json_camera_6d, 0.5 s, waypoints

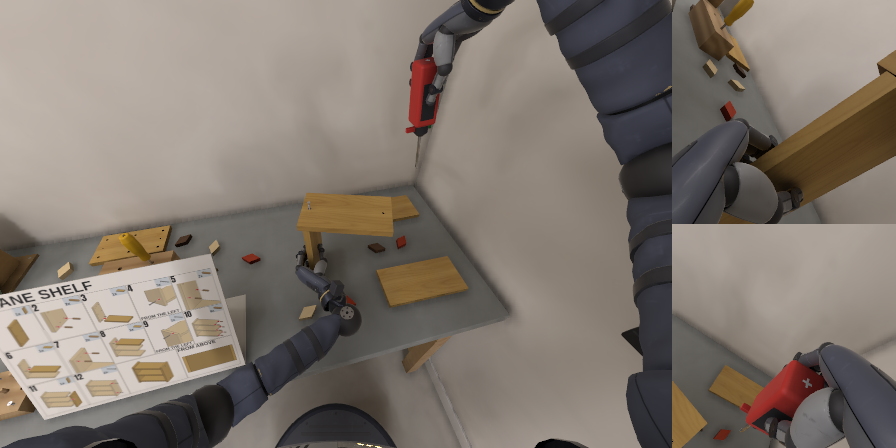R 165 -241 441, 0 68 73, -21 -71 67, 35, tips 15 26 124, 22 76 126, 4 76 124, -12 65 121, -28 71 109. L -63 69 695, 9 -73 68, 99 3 -10, 13, tips 17 -32 124, 21 -59 125, 4 -60 125, -13 -60 122, -30 -60 109. Base. Head 0 47. Camera 673, 0 -68 -73
{"right": {"position": [0.165, -0.241, 0.441], "rotation": [-0.978, 0.155, -0.142, -0.210, -0.715, 0.667], "gripper": 0.035, "thumb": [0.015, 0.026, 0.124], "index": [0.022, 0.076, 0.126], "middle": [0.004, 0.076, 0.124], "ring": [-0.012, 0.065, 0.121], "little": [-0.028, 0.071, 0.109]}, "left": {"position": [-0.063, 0.069, 0.695], "rotation": [-0.058, -0.686, -0.726, 0.994, 0.025, -0.103], "gripper": 0.013, "thumb": [0.017, -0.032, 0.124], "index": [0.021, -0.059, 0.125], "middle": [0.004, -0.060, 0.125], "ring": [-0.013, -0.060, 0.122], "little": [-0.030, -0.060, 0.109]}, "base": [0.000, 0.000, 0.000], "head": [0.000, 0.821]}

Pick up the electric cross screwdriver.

{"right": {"position": [0.165, -0.241, 0.440], "rotation": [-0.974, 0.169, -0.148, -0.225, -0.712, 0.666], "gripper": 0.019, "thumb": [0.023, 0.076, 0.095], "index": [0.020, 0.037, 0.111], "middle": [0.005, 0.055, 0.117], "ring": [-0.012, 0.066, 0.121], "little": [-0.028, 0.071, 0.109]}, "left": {"position": [-0.065, 0.070, 0.695], "rotation": [-0.061, -0.686, -0.725, 0.994, 0.022, -0.105], "gripper": 0.000, "thumb": [0.031, -0.087, 0.083], "index": [0.020, -0.030, 0.109], "middle": [0.005, -0.042, 0.116], "ring": [-0.012, -0.052, 0.119], "little": [-0.031, -0.057, 0.109]}, "base": [-0.001, 0.000, 0.000], "head": [-0.010, 0.824]}
